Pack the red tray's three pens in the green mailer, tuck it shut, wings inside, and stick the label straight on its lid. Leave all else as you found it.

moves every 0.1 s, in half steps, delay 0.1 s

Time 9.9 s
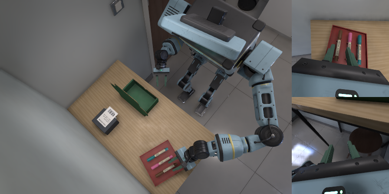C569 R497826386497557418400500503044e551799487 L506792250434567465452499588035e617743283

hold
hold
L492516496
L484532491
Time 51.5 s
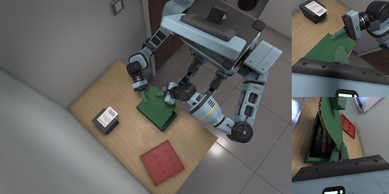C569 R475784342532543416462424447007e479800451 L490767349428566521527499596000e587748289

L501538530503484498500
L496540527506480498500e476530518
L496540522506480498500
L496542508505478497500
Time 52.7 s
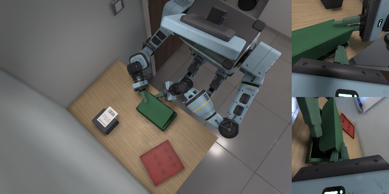C569 R474785342529542414465421449007e480801452 L487786352425566498488489599000e581764298

R508516509480498516500 L495518489
R510520510479498519500 L503514501e504502499
R508522509482500520500 L506508505e502500499
R506520508487500516500 L507502507
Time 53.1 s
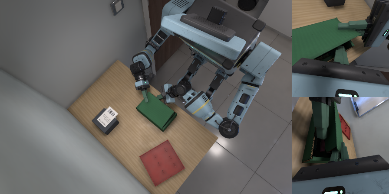C569 R476787343524532408475411463007e487804459 L487791351426567498487489599000e582765298

R504518507492498513500 L507498507
R502514503497498507500
hold
L498498497499500503500
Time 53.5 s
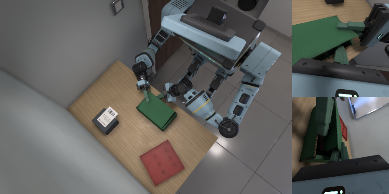C569 R476788344522527406482407469006e489805462 L488791352426568498487489599000e582766298

hold
hold
hold
R502512503499498503500 L512494497
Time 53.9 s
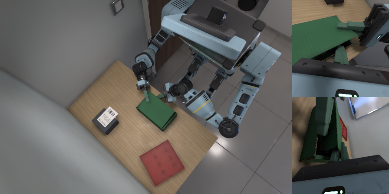C569 R476788344522527406482407469006e489805462 L488791352426567498487489599000e582766298

R502514503498498504500 L527488496
L544482497
L550474495
L527458489
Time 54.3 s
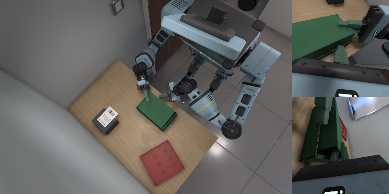C569 R476789344522525406483406471006e490805462 L496787352425567498487489599000e587766296

L495446479e493460483
L471464461e496462483
L461490447
L462504444
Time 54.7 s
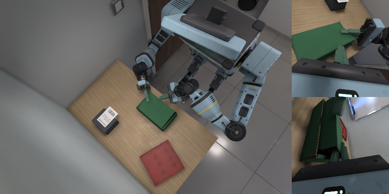C569 R477789344523525406484406471006e490805462 L492780344426567498487489599000e587759292

L466510450
L482516474
R500506500503500501515 L497520495
R500504500504500499500 L502514503
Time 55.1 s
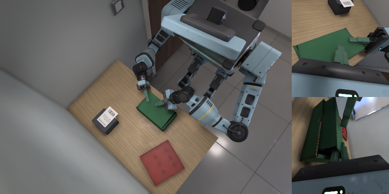C569 R477790344522526406484406470016e490805462 L488783338425567498487489599000e589760292

R498500501505500497500 L501506502
R492496510
R484496523
R472494541
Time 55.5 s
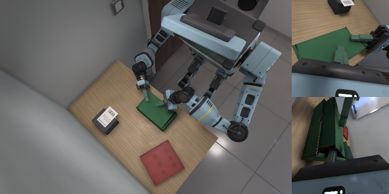C569 R475789347523528407482407468022e488804464 L488783338425566498487489599000e589760292

R460494551500504500500
R455494545504518499500
R457500529511532498505 L501504502
R453504513517542496500 L503512505
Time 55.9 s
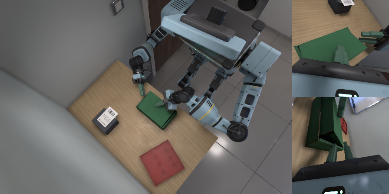C569 R466788356511531406477408467026e489803472 L488784338425566498487489599000e589760292

R445506501518548495504 L505524511
R429506488519550497500 L503534515e500514507
R414508474523550499500 L503538515
R404510459528546503500 L501534509
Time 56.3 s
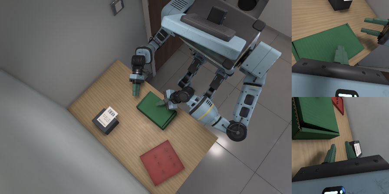C569 R451790353479545413463414465030e491806460 L489790341425566498487489599000e589764294

R401510446529540507500 L501526504
R410508445528534510500 L499514503
R426508451527528511500 L499512503
R446504464522522511500 L501500502
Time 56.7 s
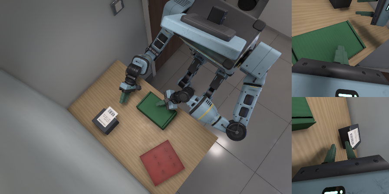C569 R432791343455559433458420458030e484802438 L489792341425566497487490599000e590765294

R463502474517516508500 L503484498
R477502484511510505500 L516464477502504499500
R489500491505504504500 L532454451501506502500
R497500495504502502500 L547464430499508503500e582454461
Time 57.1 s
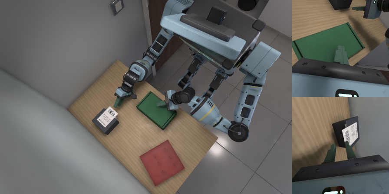C569 R426791339447562442458421455030e481799431 L492786336425566499490489599000e595761291

L554476420499510503500
R500502500500500500500 L555482417501512502500
L550484425501510502500
R500500500 L541488439501508502500
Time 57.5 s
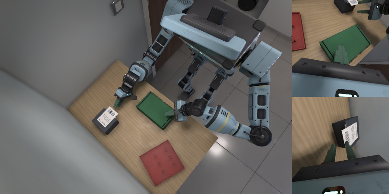C569 R426792339446562443458422455030e481799430 L504781319424565505498489599000e616752285

L528492456501506502500
L517494472e529480497
L509496484
hold
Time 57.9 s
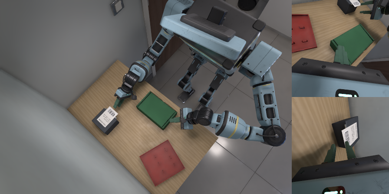C569 R426792339446562443458422455030e481799430 L508780312424564508500489599000e624748284

L502502499
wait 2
R492502491 L500500500
R483502482500498500500
R479502476
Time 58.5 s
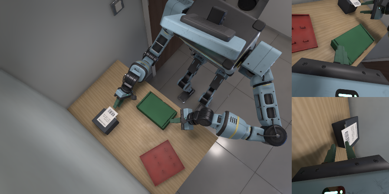C569 R424792337446562443458422454030e480798428 L509780312424564507500489599000e624748285

R476502475
R479502476e485484486
R482500481500500500482
R489494488
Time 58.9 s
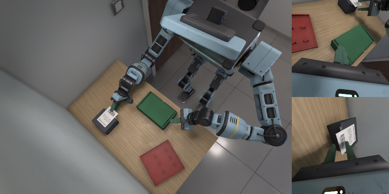C569 R420792332447562442458422454030e478794425 L509780312424564507500489599000e624748285

R497488495500500500472
R497480495
R493490493500500500500
R497504499 L499502498500502500500
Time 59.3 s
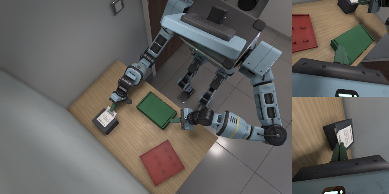C569 R419788331446561442459421455000e477793423 L509780312424564507500489599000e624748285

hold
hold
hold
R496492498
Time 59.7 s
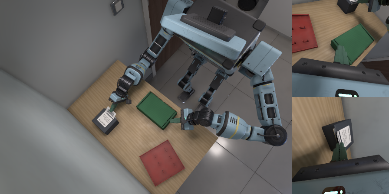C569 R419788331447561442459421455000e477793423 L509780312424564508501489599000e624748285

R494474495
R492448491
R493432490500498500500
R501416494500492500500
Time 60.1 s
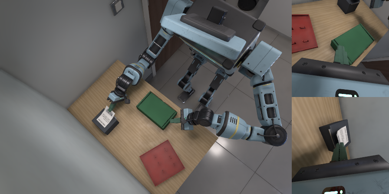C569 R417781329447562442458421454000e473788418 L509780312424564508501489599000e624748285

R513410498498484501500e467462484
R529420500498466501500
R543440500498452501500
R559450501498444501500
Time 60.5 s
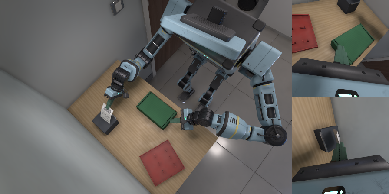C569 R421763329458561433468421448000e467782417 L509780312424564508501489599000e624748284

R573460501498442501500
R584470503498442501500
R594480506498444501500
R602488511501444502500
